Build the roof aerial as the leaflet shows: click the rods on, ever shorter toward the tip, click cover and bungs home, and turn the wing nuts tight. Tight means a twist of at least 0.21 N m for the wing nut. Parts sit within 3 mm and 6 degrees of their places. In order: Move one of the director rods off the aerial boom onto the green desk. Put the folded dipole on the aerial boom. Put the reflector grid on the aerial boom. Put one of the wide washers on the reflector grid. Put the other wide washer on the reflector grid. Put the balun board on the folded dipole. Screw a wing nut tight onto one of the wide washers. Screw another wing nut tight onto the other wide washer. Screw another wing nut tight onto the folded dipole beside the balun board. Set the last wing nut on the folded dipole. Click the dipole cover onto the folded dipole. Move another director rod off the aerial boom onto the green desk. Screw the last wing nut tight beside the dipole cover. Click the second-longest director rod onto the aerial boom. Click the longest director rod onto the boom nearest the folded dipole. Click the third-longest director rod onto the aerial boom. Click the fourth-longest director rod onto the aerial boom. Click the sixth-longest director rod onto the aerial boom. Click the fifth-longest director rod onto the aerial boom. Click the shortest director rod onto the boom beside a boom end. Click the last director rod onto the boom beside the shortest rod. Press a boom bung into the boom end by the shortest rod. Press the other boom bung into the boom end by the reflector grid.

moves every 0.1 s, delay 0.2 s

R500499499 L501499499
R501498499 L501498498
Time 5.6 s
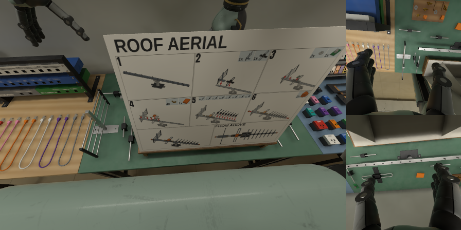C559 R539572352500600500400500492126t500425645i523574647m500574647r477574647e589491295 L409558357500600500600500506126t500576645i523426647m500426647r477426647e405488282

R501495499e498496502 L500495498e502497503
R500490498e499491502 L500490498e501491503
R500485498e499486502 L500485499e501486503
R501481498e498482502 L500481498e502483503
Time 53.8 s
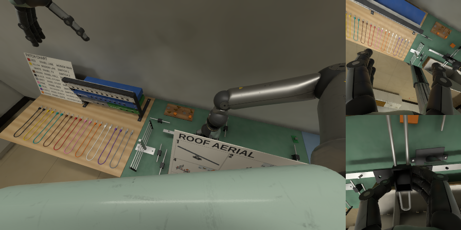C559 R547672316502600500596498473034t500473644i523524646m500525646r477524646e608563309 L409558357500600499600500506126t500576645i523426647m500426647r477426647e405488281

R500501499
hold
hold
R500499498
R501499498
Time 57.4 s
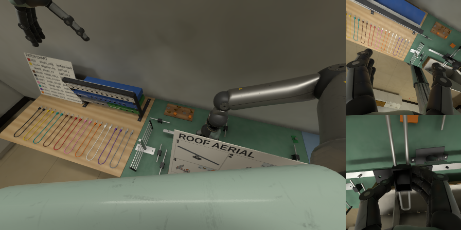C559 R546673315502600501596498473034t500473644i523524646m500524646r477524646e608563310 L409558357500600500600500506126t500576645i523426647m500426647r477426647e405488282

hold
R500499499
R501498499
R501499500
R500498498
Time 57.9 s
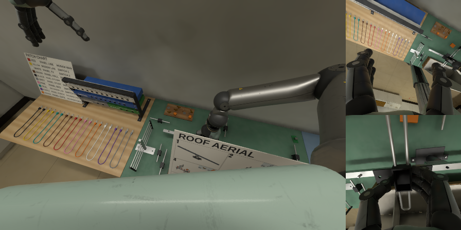C559 R546672315502600501596498473034t500473644i523524646m500524646r477524646e608563309 L409558357500600500600500506126t500576645i523426647m500426647r477426647e405488282

R499498497
R499500498
hold
R500501499
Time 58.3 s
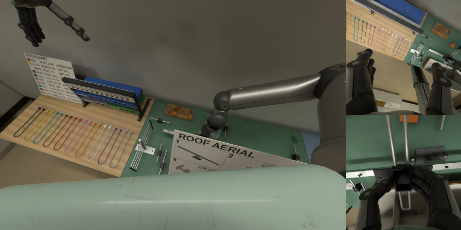C559 R546672315502600501596498473034t500473644i523524646m500524646r477524646e608563309 L409558357500600499600500506126t500576645i523426647m500426647r477426647e405488281

hold
R501501499
hold
R499499500
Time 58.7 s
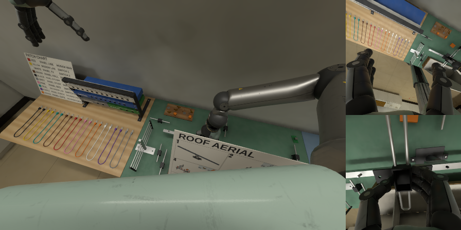C559 R546673315502600501596498473034t500473644i523524646m500524646r477524646e608563310 L409558357500600500600500506126t500576645i523426647m500426647r477426647e405488282

hold
hold
R500498500
R501498501
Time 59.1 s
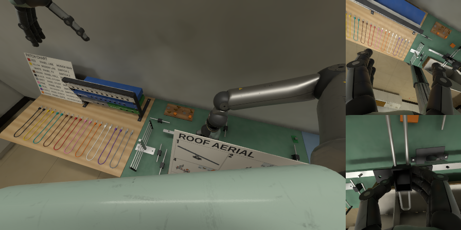C559 R546672315502600501596498473034t500473644i523524646m500524646r477524646e607563310 L409558357500600500600500506126t500576645i523426647m500426647r477426647e405488282

R500499500
R500500499
R500501499
R500501499
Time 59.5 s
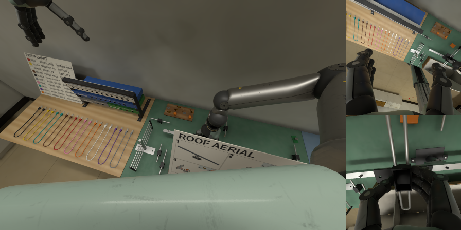C559 R546672316502600501596498473034t500473644i523524646m500524646r477524646e607563310 L409558357500600499600500506126t500576645i523426647m500426647r477426647e405488281

R500501499
R500501498
R501500499
R502499499
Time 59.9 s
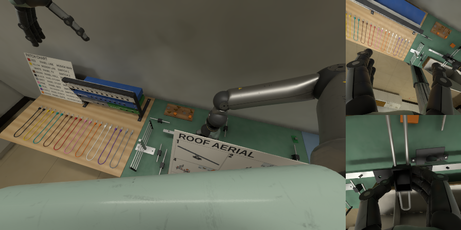C559 R546673316502600501596498473034t500473644i523524646m500524646r477524646e607563310 L409558357500600500600500506126t500576645i523426647m500426647r477426647e405488282

Rt500533486i500480492m500484495
R501498498
R502498497
R501499498
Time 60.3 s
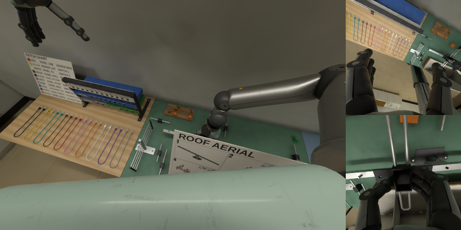C559 R547672316502600501596498473034t500473644i523524646m500524646r477524646e608563309 L409558357500600499600500506126t500576645i523426647m500426647r477426647e405488281

R500500499
R500501499
R500501499
R500501499
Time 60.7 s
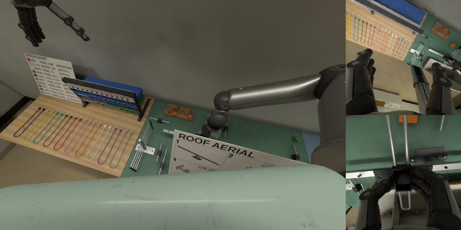C559 R547672315502600501596498473034t500473644i523524646m500524646r477524646e608563309 L409558357500600500600500506126t500576645i523426647m500426647r477426647e405488281

R499501500
R498500499
R499499498
R500499499
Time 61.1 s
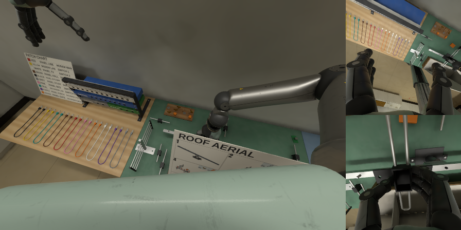C559 R547673316502600501596498473034t500473644i523524646m500524646r477524646e608563309 L409558357500600500600500506126t500576645i523426647m500426647r477426647e405488282

R500500499
hold
R500501499
hold
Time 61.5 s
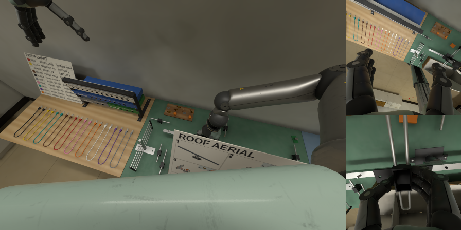C559 R547673315502600501596498473034t500473644i523524645m500524646r477524646e608563309 L409558357500600499600500506126t500576645i523426647m500426647r477426647e405488281

R499500498
R498499497
R499499498
R500500499
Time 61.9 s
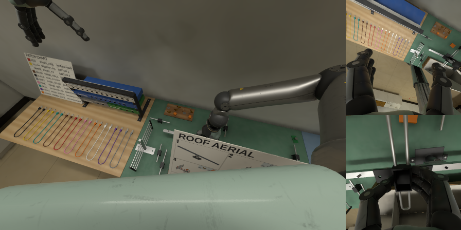C559 R547673315502600501596498473034t500473644i523524645m500524646r477524646e608563309 L409558357500600500600500506126t500576645i523426647m500426647r477426647e405488282

R500501499
hold
R499501499
R498501498
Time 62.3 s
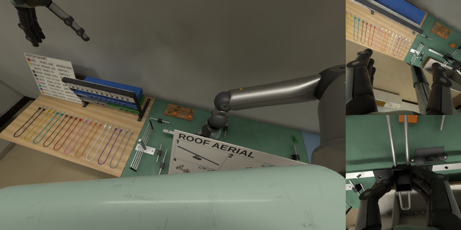C559 R547673315502600501596498473034t500473644i523524645m500524646r477524646e608563309 L409558357500600499600500506126t500576645i523426647m500426647r477426647e405488281

R498499498
R499500499
R500501499
hold
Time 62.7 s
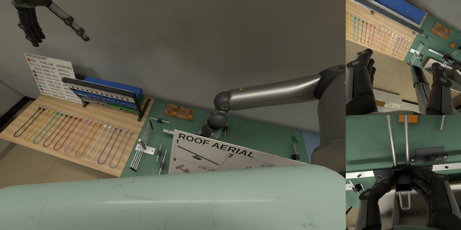C559 R547673315502600501596498473034t500473644i523524645m500524646r477524646e608563309 L409558357500600500600500506126t500576645i523426647m500426647r477426647e405488282

Rt500534486m500483495
R500501498
R500501499500501500500
R500501499501501500500
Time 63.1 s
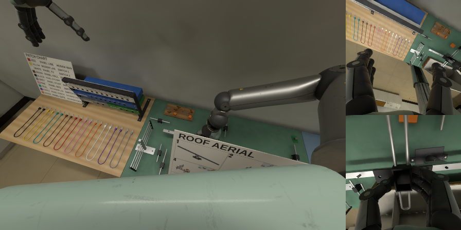C559 R547673315502600501596498473034t500473644i523524645m500524646r477524646e608563309 L409558357500600500600500506126t500576645i523426647m500426647r477426647e405488282

R498501501
R497500501
R497499501
R499499500
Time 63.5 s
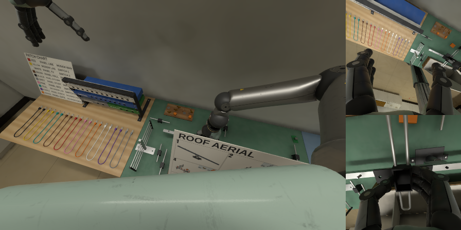C559 R547673316502600502596499472034t500473644i523524645m500525646r477525646e608564309 L409558357500600500600500506126t500576645i523426647m500426647r477426647e405488282

R500500500t500532486i500479493
hold
R500501499
hold
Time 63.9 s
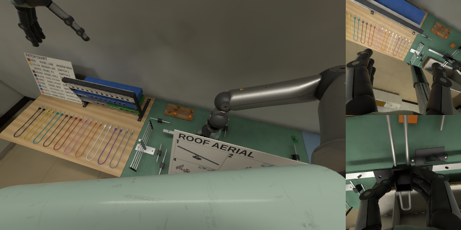C559 R547673315502600502596499472034t500473644i523524646m500525646r477525646e608564309 L409558357500600499600500506126t500576645i523426647m500426647r477426647e405488282

R499500500
R500499501
R500500500
hold
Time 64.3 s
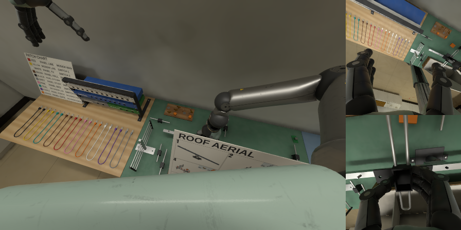C559 R547673316502600502596499472034t500473644i523524646m500525646r477525646e608564309 L409558357500600500600500506126t500576645i523426647m500426647r477426647e405488282

R500501499
hold
R500500499
R500501499500500499500
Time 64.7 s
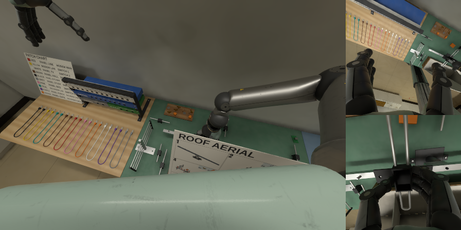C559 R547673316502600502596499472034t500473644i523524646m500525646r477525646e609564309 L409558357500600499600500506126t500576645i523426647m500426647r477426647e405488281

R500501499499500499500
R500501499499500498500
R500501499
R500501499500500498500
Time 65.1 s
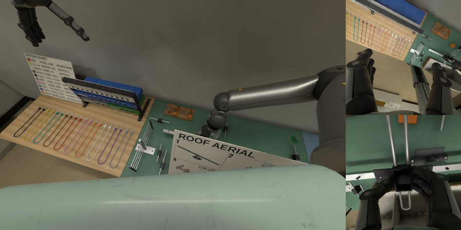C559 R547674316503600501596497472034t500473644i523524646m500525646r477525646e608564309 L409558357500600500600500506126t500576645i523426647m500426647r477426647e405488281

R500501498
R500501499499500499500
R500501499499500499500
R500501499500500498500
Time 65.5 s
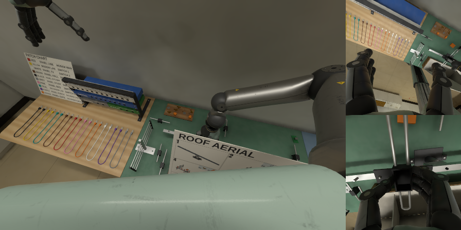C559 R547675316505600500596495472034t500473644i523524646m500525646r477525646e606565310 L409558357500600499600500506126t500576645i523426647m500426647r477426647e405488281

R500501499500500498500
R500501499
R500501499499500499500
hold
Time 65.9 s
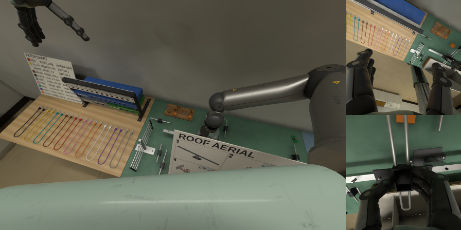C559 R547675316507600499596493472034t500473644i523524646m500525646r477525646e604565312 L409558357500600500600500506126t500576645i523426647m500426647r477426647e405488281

R501502498
R501502498501500500500
R501501498501500501500t500531487i500480493r500480493
R501500499500500502500
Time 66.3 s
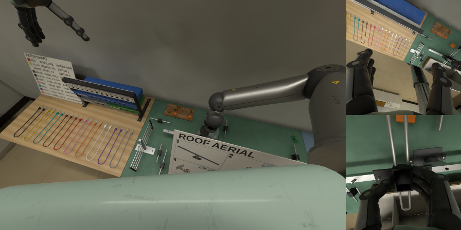C559 R547676316507600499596493472034t500474644i523525646m500525646r477525646e604565312 L409558357500600500600500506126t500576645i523426647m500426647r477426647e405488281

R501500499500500502500
R501500499501500502500
R500501499
hold
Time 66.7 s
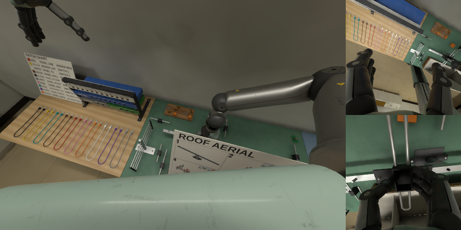C559 R548676316504600500596496472034t500474644i523525646m500525646r477525646e606565310 L409558357500600499600500506126t500576645i523426647m500426647r477426647e405488281

R500500499
R500501499
hold
R500502499
R500502499499500500500
